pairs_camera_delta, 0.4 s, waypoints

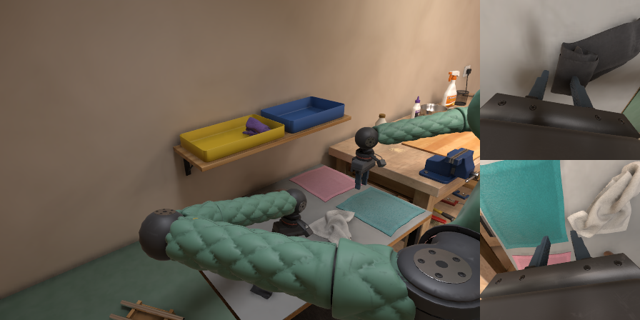R 510 102 1320, 6 90 43, -76 32 -56, 40. L 166 334 1158, -9 92 37, -92 7 -39, 43. Camera 856, -6 -90 -43

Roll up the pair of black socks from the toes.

R: position x=+0 y=+0 z=-1 grip=+1 | L: position x=+1 y=+23 z=+10 rotation rx=+0.5 ry=-0.1 rz=+0.1 grip=-5
